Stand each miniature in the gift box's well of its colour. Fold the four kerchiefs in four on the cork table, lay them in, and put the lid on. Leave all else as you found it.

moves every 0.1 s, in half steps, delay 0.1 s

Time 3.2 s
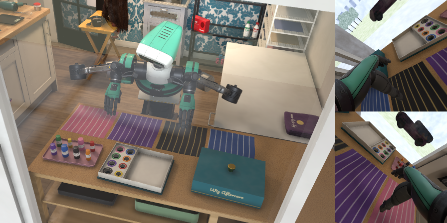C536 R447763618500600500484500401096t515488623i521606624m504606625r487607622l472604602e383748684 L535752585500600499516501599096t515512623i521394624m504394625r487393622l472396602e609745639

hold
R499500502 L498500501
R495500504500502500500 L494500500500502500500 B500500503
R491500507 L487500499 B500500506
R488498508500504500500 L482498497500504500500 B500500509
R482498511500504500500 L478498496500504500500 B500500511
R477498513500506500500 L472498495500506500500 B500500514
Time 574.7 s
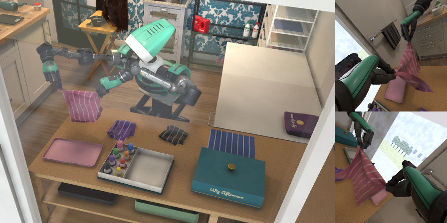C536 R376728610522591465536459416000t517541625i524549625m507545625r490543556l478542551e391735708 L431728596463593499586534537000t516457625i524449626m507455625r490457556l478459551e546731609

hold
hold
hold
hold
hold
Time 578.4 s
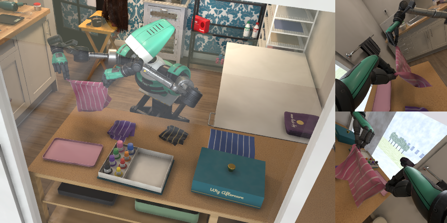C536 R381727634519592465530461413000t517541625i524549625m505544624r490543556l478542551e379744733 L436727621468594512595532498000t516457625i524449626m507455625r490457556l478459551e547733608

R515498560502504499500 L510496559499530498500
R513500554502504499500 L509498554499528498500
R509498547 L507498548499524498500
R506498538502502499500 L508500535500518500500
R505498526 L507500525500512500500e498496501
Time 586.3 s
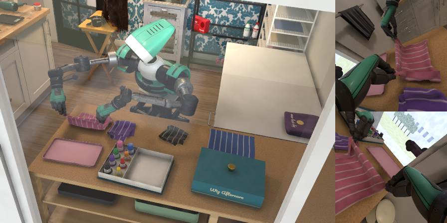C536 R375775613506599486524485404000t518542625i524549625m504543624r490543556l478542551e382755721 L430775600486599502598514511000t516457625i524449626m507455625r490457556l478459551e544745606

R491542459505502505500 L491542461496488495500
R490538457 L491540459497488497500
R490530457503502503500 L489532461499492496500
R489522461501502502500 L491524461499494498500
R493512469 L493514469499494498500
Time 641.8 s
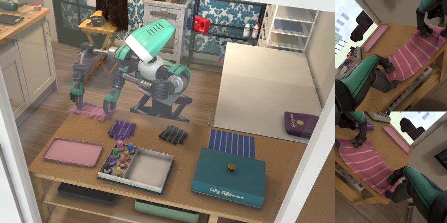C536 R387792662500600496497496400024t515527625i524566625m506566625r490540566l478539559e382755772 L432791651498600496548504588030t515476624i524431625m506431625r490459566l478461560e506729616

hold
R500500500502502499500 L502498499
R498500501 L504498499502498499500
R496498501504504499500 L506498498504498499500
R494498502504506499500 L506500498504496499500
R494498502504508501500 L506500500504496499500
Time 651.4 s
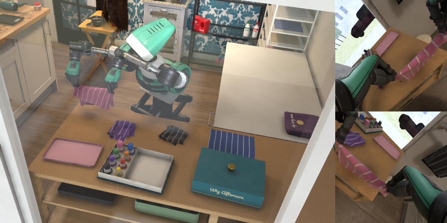C536 R385757666500600500494500400000t514538626i523549625m504552626r490543556l478542551e379747764 L436757654501600501543499590000t512460626i524452625m501450626r490457556l478459551e517714626

B471485500
B486493500
hold
hold
hold
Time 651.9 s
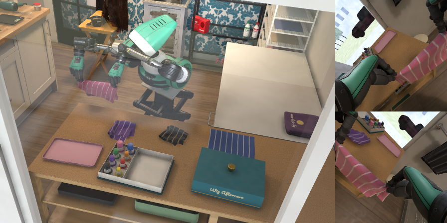C536 R388757677500600500494500400000t514538626i523549625m504552626r490543556l478542551e382747777 L438757665501600500543500590000t512460626i524452625m501450626r490457556l478459551e520714639

hold
hold
hold
hold
hold
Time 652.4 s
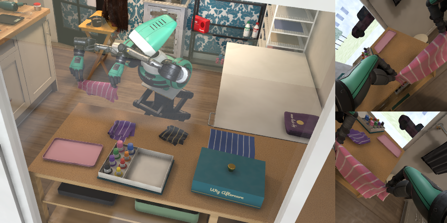C536 R388757678500600500494500400000t514538626i523549625m504552626r490543556l478542551e382747777 L438756665501600500543500590000t512460626i524452625m501450626r490457556l478459551e520714639

hold
hold
hold
hold
hold
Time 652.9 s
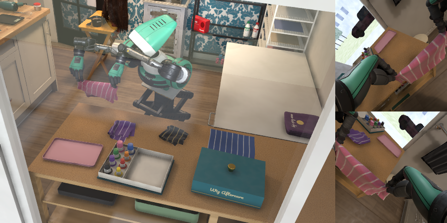C536 R388757678500600500494500400000t514538626i523549625m504552626r490543556l478542551e382747777 L438756665501600500543500590000t512460626i524452625m501450626r490457556l478459551e520714639

hold
hold
hold
hold
hold
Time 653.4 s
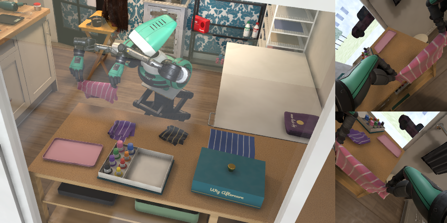C536 R388757677500600500494500400000t514538626i523549625m504552626r490543556l478542551e382747777 L438756665501600500543500590000t512460626i524452625m501450626r490457556l478459551e520714639

hold
hold
hold
hold
hold
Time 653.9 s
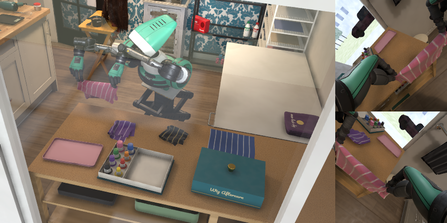C536 R388757677500600500494500400000t514538626i523549625m504552626r490543556l478542551e382747777 L438756665501600500543500590000t512460626i524452625m501450626r490457556l478459551e520714639

hold
hold
hold
hold
hold
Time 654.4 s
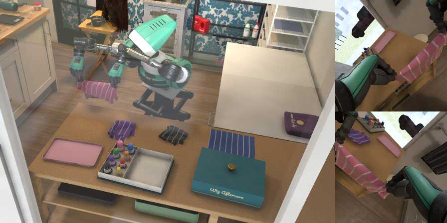C536 R388757677500600500494500400000t514538626i523549625m504552626r490543556l478542551e382747777 L438756665501600500543500590000t512460626i524452625m501450626r490457556l478459551e520714639

hold
hold
hold
hold
hold
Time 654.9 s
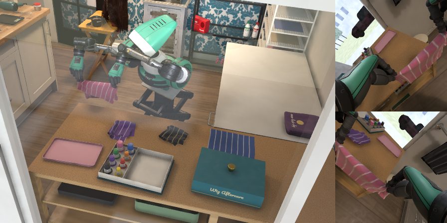C536 R388757677500600500494500400000t514538626i523549625m504552626r490543556l478542551e382747777 L438756665501600500543500590000t512460626i524452625m501450626r490457556l478459551e520714639

hold
R501502504 L501502504
R502504508 L505504509
R503506512 L506506513
R504508513502500499500 L506510513
R504514515 L504516513502500499500
R504520513 L506520513
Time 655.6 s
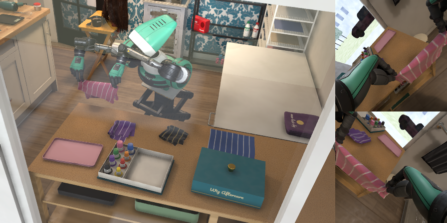C536 R388758679500600500494500400000t514538626i523549625m504552626r490543556l478542551e382747779 L439758667501600500543500590000t512460626i524452625m501450626r490457556l478459551e519714639

R503524512502500499500 L505522511
R502526508 L505526509
R501532504504500499500 L501532504502500501500
R500538500 L500538500504500501500
R499546498504500499500 L499546498506500498500
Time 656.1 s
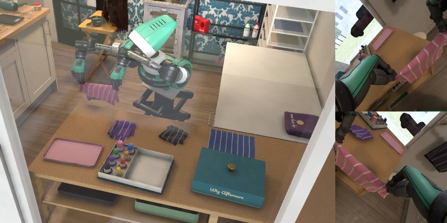C536 R389764682501600502494502400000t514538626i523549625m504552626r490543556l478542551e383749783 L440764670500600501543499590000t512460626i524452625m501450626r490457556l478459551e518717638

R499552498504500499500 L499552498e497518490
R499552498504500499500 L499554498504500499500e498516492
R499550498504500499500 L499550498504500499500
R499542496504502499500 L498542494506500498500
R498532494506502498500 L498534494506500498500
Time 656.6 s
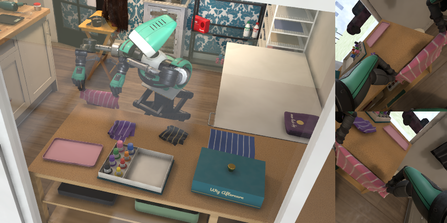C536 R389777681502600505494505400000t514538626i523549625m504552626r490543556l478542551e383752784 L439776669501600505543495590000t512460626i524452625m501450626r490457556l478459551e517721636

R497524488506500498500 L497526488506500500500
R495520483506500500500 L496520485506500500500
R494518477506500500500 L496516476506500498500
R493516475506500498500 L494516472506500498500
R493512473504500499500 L492514471
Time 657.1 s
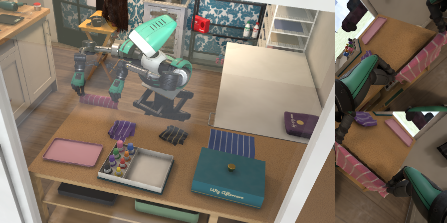C536 R388784678502599511494511401000t514539626i523549625m504552626r490543556l478542551e382754779 L438783666503599510543489590000t512460626i524452625m501450626r490457556l478459551e518726633

R494510471504500499500e496496464 L492512471504500499500
R491508469504500501500 L492508471504500499500
R491506467 L493506469
R488508466502500499500 L490506465502500501500
R488506464502500499500 L490504463502500501500
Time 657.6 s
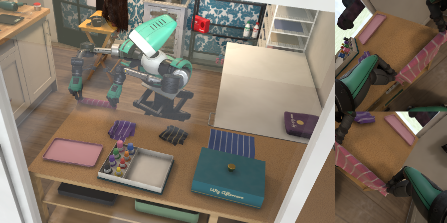C536 R386786671503599514494515401000t514539626i523550625m504552626r490543556l478542551e381754770 L436786659504599514543486589000t512460626i524452625m501450626r490457556l478459551e520729631

R488504464504500499500 L489504461504500499500
R490502463 L489504461
R490502463 L488504464502500499500e502500499
R488504464 L488504466
R488502464 L488502464
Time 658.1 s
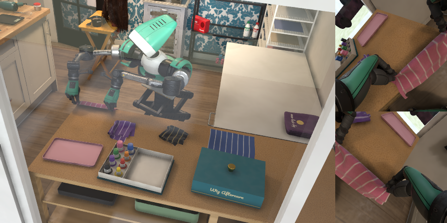C536 R383788662504599517494517402000t514539626i523550625m504552626r490543556l478542551e381755760 L433788649504599517543483589000t512460626i524452625m501450626r490457556l478459551e522732630

R488502466 L490502465
R490500472 L492502471
R492500477 L494500477
R493500481 L493500481
R495500483 L493500483
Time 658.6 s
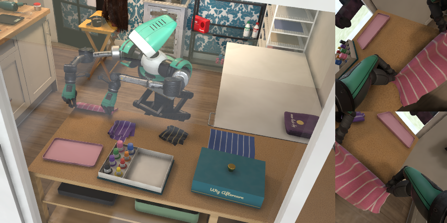C536 R380788654504599517494517402000t514539626i523550625m504552626r490543556l478542551e382755752 L431788642504598517543483589000t512460626i524452625m501450626r490457556l478459551e522733629

R494500485 L494500485
R494500485e504492484 L496500485
hold
R499498496
hold
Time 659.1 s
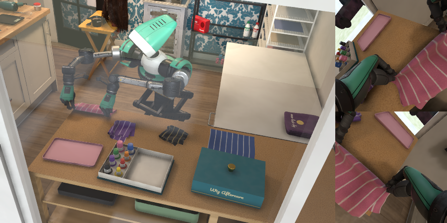C536 R378789650504599516494517402000t514539626i523550625m504552626r490543556l478542551e383754749 L429788638504599517543483589000t512460626i524452625m501450626r490457556l478459551e522733629

hold
hold
L500498500
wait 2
R500500500 L499500498
R498500492 L498500492
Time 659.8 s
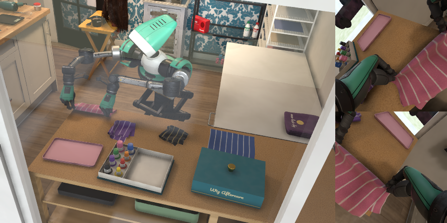C536 R379789650504599516494517402000t514539626i523550625m504552626r490543556l478542551e383754749 L429788638504599517543483589000t512460626i524452625m501450626r490457556l478459551e522733629

R495502483 L496502485
R492502477 L494502477
R489502476 L493504473
R489502474 L491502474
R491502474 L491504475
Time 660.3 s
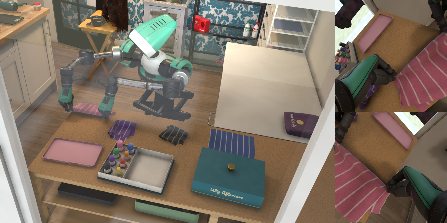C536 R377789645504599517494517402000t514539626i523550626m504552626r490543556l478542551e385754744 L428789633504598517543483589000t512460626i524452625m501450626r490457556l478459551e522734629

R491504475 L492504477
R492504477 L494504477
R492504479 L492502479
R493502481 L492502479
R493502483 L494504485
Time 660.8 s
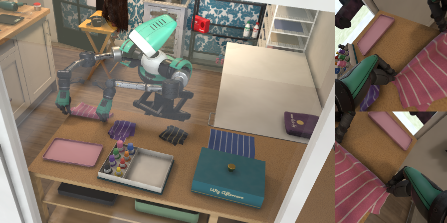C536 R375791639504599517494517402000t514539626i523550626m504552626r490543556l478542551e387754737 L426790627504598517543483589000t512460626i524452625m501450626r490457556l478459551e520736629

R495500489 L497502488
R498500494 L498502494
hold
hold
hold
R501500502501502504500t503522492i499495498m501491495r500500501 L502498499
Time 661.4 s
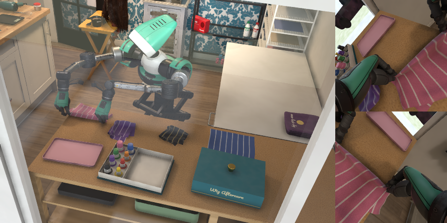C536 R374791637504599516494517402000t514539626i523550626m504552626r490543556l478542551e388754735 L425791625504599517543483589000t512460626i524452625m501450626r490457556l478459551e520737629

R502500506t502503498i501510502m502506499r500499502l501499503
R505496509501506502500t501481499i501523501m502520499r500498506l501498507 L500498500500502500500
R508492512499512498500t501475499i502529500m501523499r500498509l500498505 L500498500500504500500
R512490513498516494500t500474499i500523497m500520499 L501500502500506500500
R510492514495518491500t500487499i499513498m500512500l500500502 L501500502500506500500
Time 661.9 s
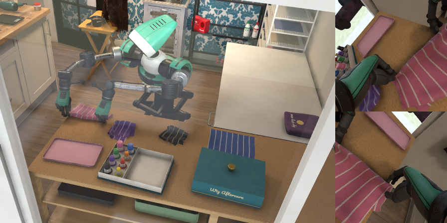C536 R375790639504599516488517402038t515520625i525574627m507573625r490540563l478540557e387754737 L425790625505598517544483588000t512460626i524452625m501450626r490457556l478459551e520737629

R511496516492518492500 L500500500500508500500
R511498518490520493500i499501500e484502540 L500498500500508500500
R511500518488518493500l500500501 L500498500500506500500e506492500
R509502516484518494500 L501498502501506502500
R507504517481514497500 L501498502501506502500
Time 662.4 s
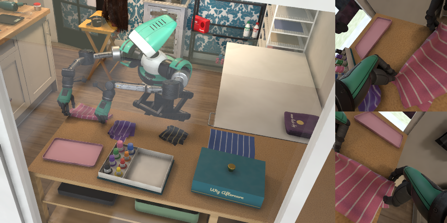C536 R378790643512599507474510404054t515512624i523581625m506581625r490540566l478540559e384755745 L425791625506598516549483585000t512460626i524452625m501450626r490457556l478459551e521737629

R507504517481512499500 L501500502500504500500
R505504511480508503500
R504502505483504505500
R503502503488500503500
hold
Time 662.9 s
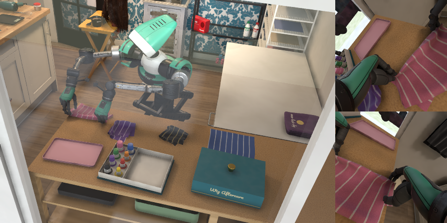C536 R379791645511599490466494406054t515512624i523581625m506581625r490540566l478540559e382758757 L425791625506598516551483584000t512460626i524452625m501450626r490457556l478459551e521736629

hold
R500502500
R500504500 L502498499500502500500
R500504500
hold
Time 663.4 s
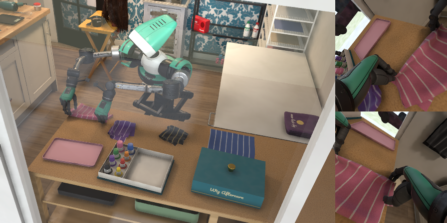C536 R379791645511599489466493406054t515512624i523581625m506581625r490540566l478540559e382759758 L425790625506598516552483584000t512460626i524452625m501450626r490457556l478459551e521736629

L500500500
hold
hold
R500500500
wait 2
R499502498t500506500i500495500m500494500
R499502496t500512500i500489500m500489500
R496500495t500512500i500488500m500488500
R496498495t500502500i500499500m500499500
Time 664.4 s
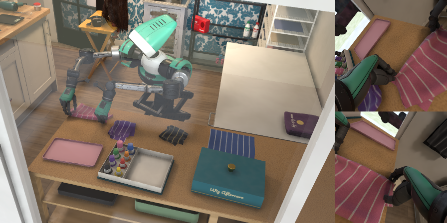C536 R378792644511599489466493406043t515517624i523576625m506575625r490540566l478540559e382759757 L425791625506598516552483584000t512460626i524452625m501450626r490457556l478459551e521736629

R496498495t501506499i500497500m500497499r500500499l501500499
R496500495t501512498i500495499m500494498r500500497l501500497
R496500495i500493499
R496500495t500509498i500494499m500494499r500500497
R498498494t500505499m500496500r500500497l501500498
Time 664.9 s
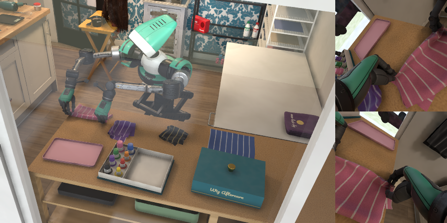C536 R377792643511599489466493406019t516532623i523567625m506565624r490540563l479540557e382759756 L425791625506598516552483584000t512460626i524452625m501450626r490457556l478459551e521736629

R496498495t500501500l501501498
Rt500498501m500499500r500500497l500501498
Rt499497502i500500501m500500501l500500498
Rt499496501r499501499l500500499
Rl500500501
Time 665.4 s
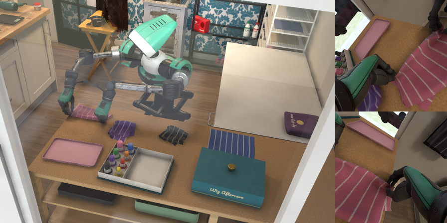C536 R377792642511599489467493406014t515533623i523564625m506562624r490540559l479540553e382759755 L425791625506598516552483584000t512460626i524452625m501450626r490457556l478459551e521736629

Rt500499500i500499500r500501502l500500502
R500496500r500500503l500499502
R500492500t500499501r500500503l500499502
R502484499l500499502
R502478501r500500502
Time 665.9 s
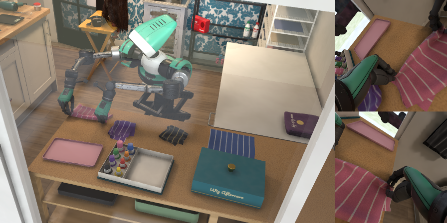C536 R377791642511599489466493406016t515531624i523563625m506562625r490541562l478539556e382759755 L425791625506598516552483584000t512460626i524452625m501450626r490457556l478459551e521736629

R501474502t500495500i500505500m500506500r500499503l501499502
R501472502r500500502l501500502
R501476502r500500502
R501484502l500500501
R501490502l500500501
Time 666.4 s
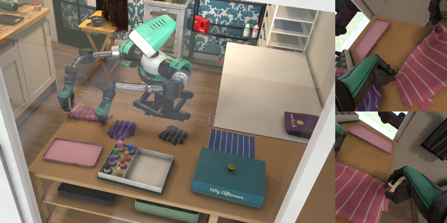C536 R377785642511599489466493406026t515526624i523568625m507568625r490540565l479539559e382757754 L425790625506598516552483584000t512460626i524452625m501450626r490457556l478459551e521736629

hold
hold
hold
R505500511502500501500t500502500i500498500m500498500
R513500523506498500500t500504500i500496500m500496500
R521500540511498501500t500504500
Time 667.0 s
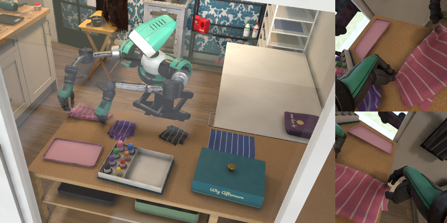C536 R377785643511599489467493406026t515526624i523568625m507568625r490540566l479539560e382757755 L425791625506598516552483584000t512460626i524452625m501450626r490457556l478459551e521736629

R526500549513498501500t500504500i500496500m500496500
R527500553515498500500t500503500i500496500m500496500e496486530
R529500552516496500500t500503500i500496500m500496500
R529500552516496500500t500503500i500496500m500496500
R528502555516496500500t500504500i500496500m500496500
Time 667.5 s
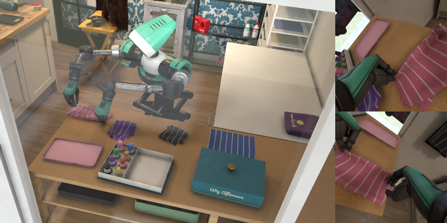C536 R383785655510599500468503405014t515532624i523561625m506561625r490540566l479539560e381754761 L425791625506598516552483584000t512460626i524452625m501450626r490457556l478459551e521736629

R527502553516498500500t500504500i500496500m500496500
R527506551516498500500t500504500i500497500
R521516538511498501500t500502500i500499500m500499500
R511528526t500506498i500497499m500497499r500500498l500500498
R506532515t500501500i500499500m499500500r500500501l501500500
